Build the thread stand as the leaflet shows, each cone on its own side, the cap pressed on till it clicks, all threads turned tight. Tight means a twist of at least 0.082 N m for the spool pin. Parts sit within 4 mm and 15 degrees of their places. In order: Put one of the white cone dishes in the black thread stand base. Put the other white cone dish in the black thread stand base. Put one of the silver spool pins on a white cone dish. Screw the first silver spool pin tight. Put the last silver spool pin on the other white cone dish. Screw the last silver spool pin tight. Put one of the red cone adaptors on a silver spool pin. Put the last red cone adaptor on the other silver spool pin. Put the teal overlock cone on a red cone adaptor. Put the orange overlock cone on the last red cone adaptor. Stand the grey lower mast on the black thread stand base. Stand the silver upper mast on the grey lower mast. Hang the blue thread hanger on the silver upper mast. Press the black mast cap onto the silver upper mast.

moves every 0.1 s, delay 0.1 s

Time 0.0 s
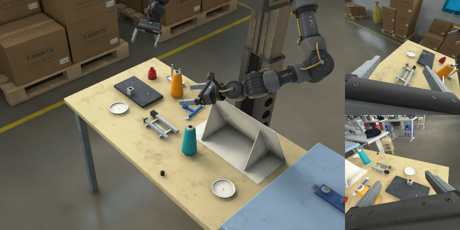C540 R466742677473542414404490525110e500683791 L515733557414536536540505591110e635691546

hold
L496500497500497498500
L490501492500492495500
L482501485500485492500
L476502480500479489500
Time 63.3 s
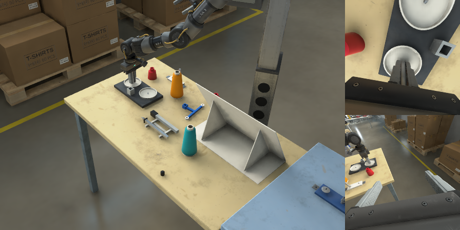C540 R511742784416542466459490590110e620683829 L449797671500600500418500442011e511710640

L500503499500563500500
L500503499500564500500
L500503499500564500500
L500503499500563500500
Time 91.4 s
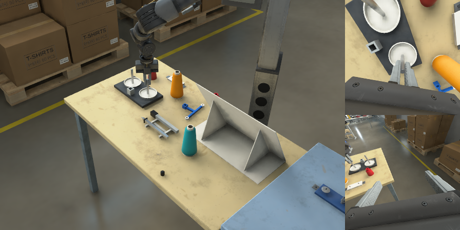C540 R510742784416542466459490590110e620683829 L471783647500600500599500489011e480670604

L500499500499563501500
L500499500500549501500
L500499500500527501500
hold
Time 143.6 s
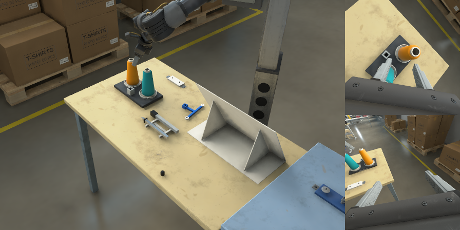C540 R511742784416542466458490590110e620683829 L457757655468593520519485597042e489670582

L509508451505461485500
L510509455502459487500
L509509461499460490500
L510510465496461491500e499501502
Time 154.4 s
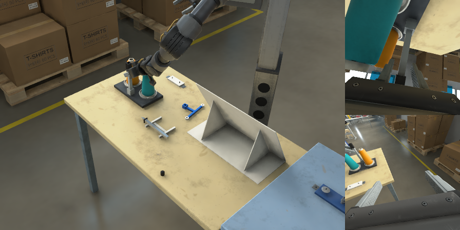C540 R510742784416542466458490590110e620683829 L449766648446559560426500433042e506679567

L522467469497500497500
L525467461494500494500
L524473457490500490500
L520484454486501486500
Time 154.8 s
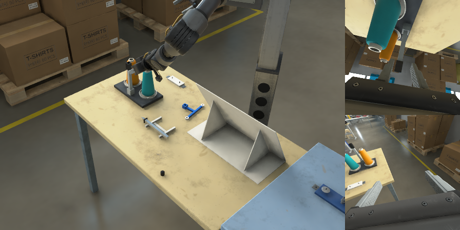C540 R511742784416542466458490590110e620683829 L458754634450567555426500433042e512664554

L516497455484501484497
L513509458482501482500
L511516462481500482500
L509520465481500481500e482494511
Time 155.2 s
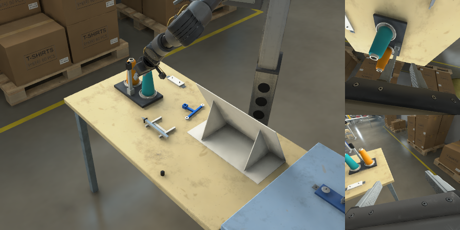C540 R511742784416542466459490590110e620683829 L464756617468587538426501433039e512654550

L510524467481500482500
L511527467480500482500
L514530467480500482500
L515530467480500482500
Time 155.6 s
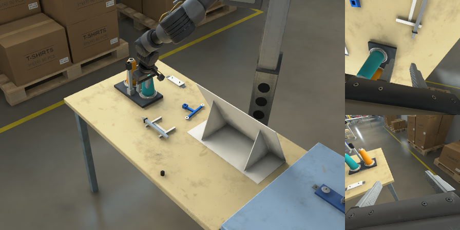C540 R511742784416542466459490590110e620683829 L468766605489598515426502433039e504656557

L518531466480500482500
L521532466479500482500
L524532465479500483500
L526532465479501483500
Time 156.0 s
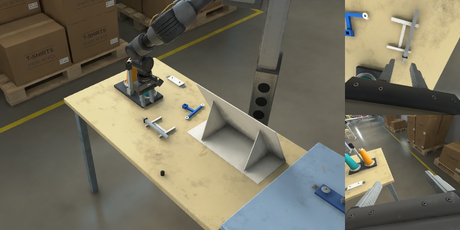C540 R511742784416542466459490590110e620683829 L476778592513599489426502432039e496664569

L525529466481501485500
L518525474485501488500
L511521481489500492500
L504513491494500496500
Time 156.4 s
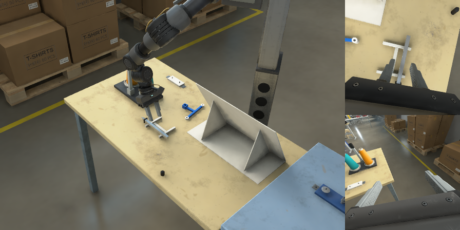C540 R510742784416542466459490590110e620683829 L483788581528591470426500433039e492675582

hold
hold
L500500500
hold
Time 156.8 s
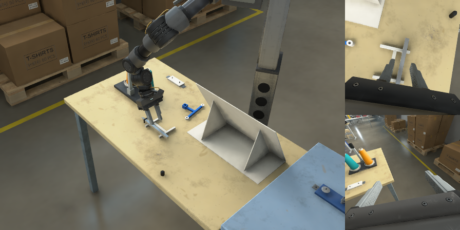C540 R511742784416542466459490590110e620683829 L484789580529590468426500433039e492676584

hold
hold
L499501500
hold
hold
L500500499
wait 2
L502507498
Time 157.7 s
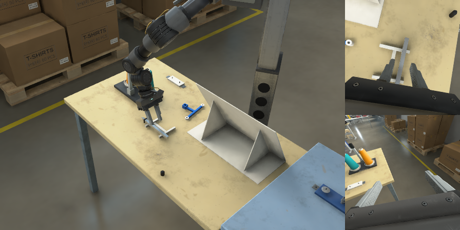C540 R510742784416542466459490590110e620683829 L484789580529590467426500433039e492677584

L503515497
L505521495
L505522495500501500500
L505520495
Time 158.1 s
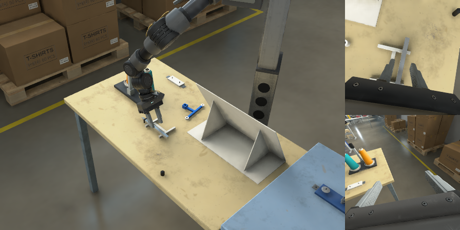C540 R511742784416542466459490590110e620683829 L485795578529590468426500433039e494682587

L504517496
L503510497
hold
hold
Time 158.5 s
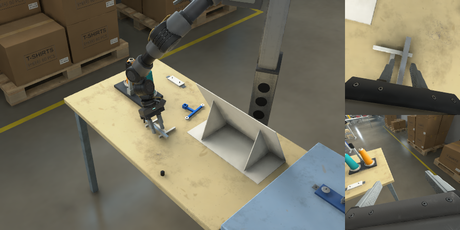C540 R511742784416542466459490590110e620683829 L486801577529590467425500433039e495686589

L500500500500500500461
hold
hold
hold
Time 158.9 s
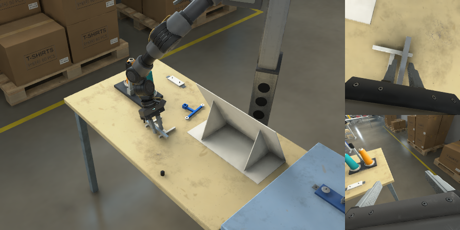C540 R510742784416542466459490590110e620683829 L486801577529590467425500433014e495686589

hold
hold
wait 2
L499490502501500501500e496488491
L496480506503500502500e495477480
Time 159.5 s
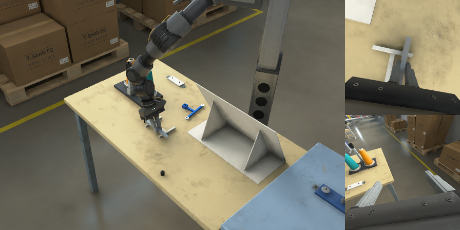C540 R510742784416542466459490590110e620683829 L486800577529590467425500433012e495685589

L489471516509500507500e497467466
L484469528515499511500
L479466537519499514500
L477464541520500515500
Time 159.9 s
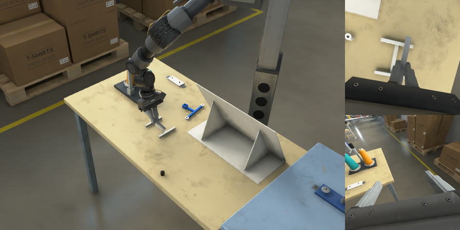C540 R510742784416542466458490590110e620683829 L482790584519596479426501433012e494675578

L475462542520500516500
L476461542520500517500
L475460543521500517500
L476458543521500517500
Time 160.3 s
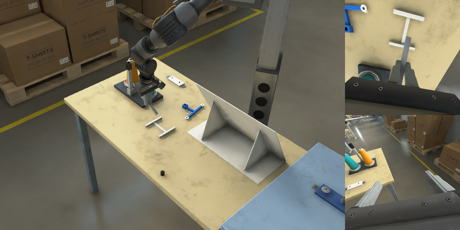C540 R510742784416542466458490590110e620683829 L472774602495600508425502434012e502661561

L476457544521500517500
L476455544521500518500
L477456543520500518500
L477455543520500518500e511489488
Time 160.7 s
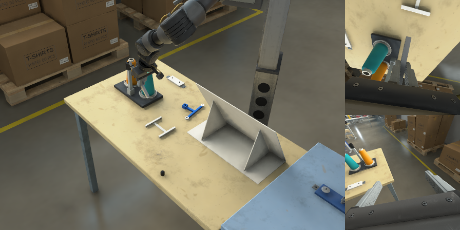C540 R511742784416542466458490590110e620683829 L463757619473590534425502434012e508656554

L478456543520500518500e508494492
L477456542520500518500
L478458542520500518500
L478460541519499518500
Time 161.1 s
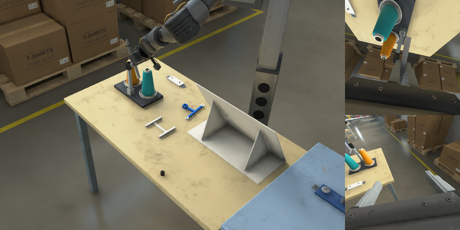C540 R511742784416542466458490590110e620683829 L454740635455570555424502435012e511655552

L481468539518499518500
L482477536517499516500
L488494525512500512500
L493506514507500507500
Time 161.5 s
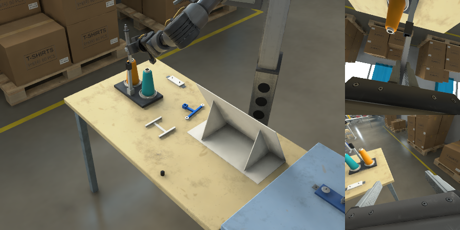C540 R511742784416542466459490590110e620683829 L448731649442547567424500434012e509662555

L498509505
hold
L500501500
hold
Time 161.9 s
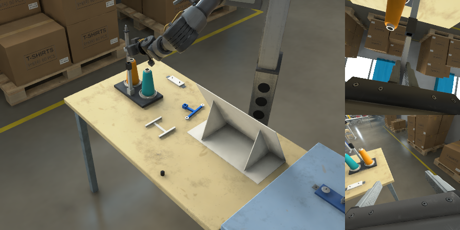C540 R511742784416542466458490590110e620683829 L447733650441544568425500434012e509665557

hold
L499501500501500500500
L499503499
L499505499
L500506500
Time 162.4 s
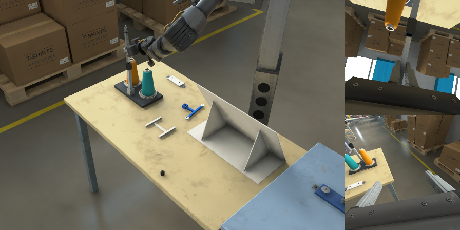C540 R510742784416542466458490590110e620683829 L447734650441544568425501434012e509666557

L500506500500499500500
L500506500
hold
hold
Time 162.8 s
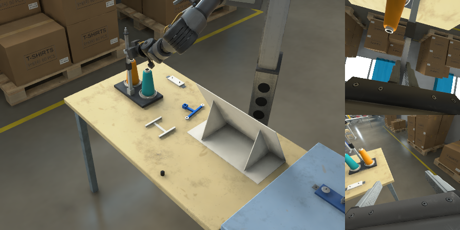C540 R510742784416542466459490590110e620683829 L447737650441544568425501434012e509668558

hold
hold
hold
L501499500
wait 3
L500506500
L500511500
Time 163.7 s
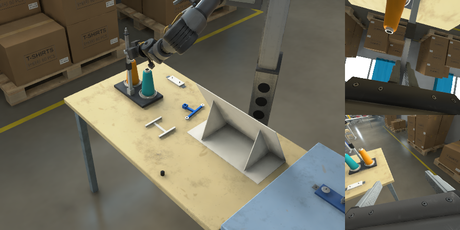C540 R510742784416542466459490590110e620683829 L447737650441544568425501434012e509668558

L501515500
L500514500
L500509500
L500504500500500500530
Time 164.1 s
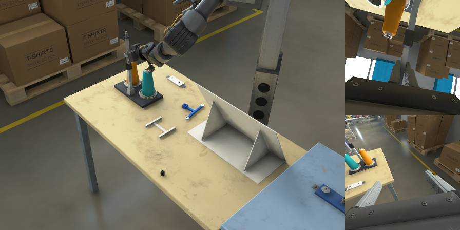C540 R510742784416542466459490590110e620683829 L447742650441544568425501434012e509671560

hold
hold
hold
hold
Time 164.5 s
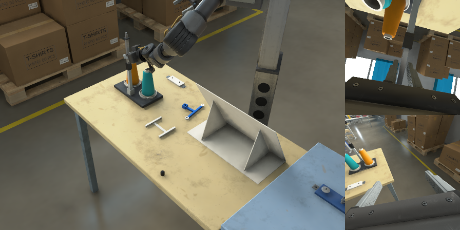C540 R511742784416542466459490590110e620683829 L447743650441543568425501434030e509671560

hold
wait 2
L507494492500501500500
L514489484498503500500
L523491473492510503500
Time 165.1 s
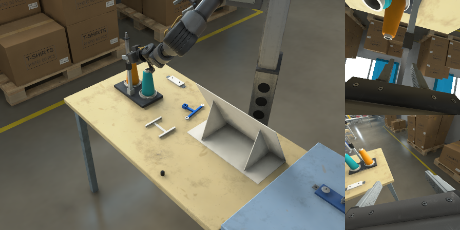C540 R510742784416542466458490590110e620683829 L449741648441544568425501434042e511669557

L529499468485518506500e511469479
L530512470480525509500
L526521477478528510508
L524528484477529512500
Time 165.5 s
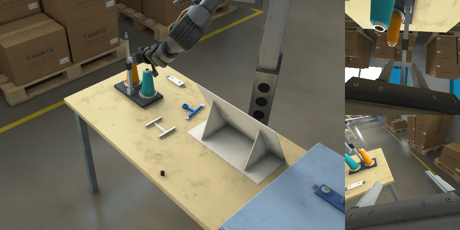C540 R511742784416542466459490590110e620683829 L459742637454553571412482457042e514659551

L523528488476529513500
L526529490476530515500
L526528492477531516500
L529529493479532517500
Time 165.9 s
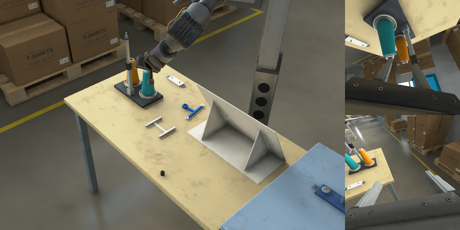C540 R510742784416542466459490590110e620683829 L467752633468567567408461496050e513658551

L529528494480533518500
L531528495481535518500e492504507
L532526496481536517500
L534524498483537516500
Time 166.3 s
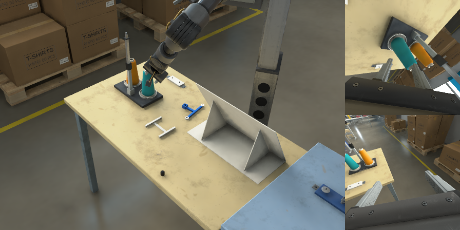C540 R511742784416542466458490590110e620683829 L480765630481579558434446552050e510660554

L536523498484537514500
L537522498484538512500
L536521497484537511500
L536520498484537509500e485509517
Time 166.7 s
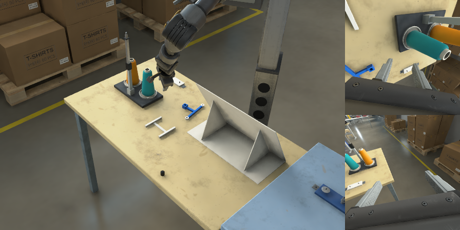C540 R511742784416542466459490590110e620683829 L494773629491588546479453586050e507664558

L536519497483536507500
L534518497482535505500
L534518496481533504500
L531518495481531504500
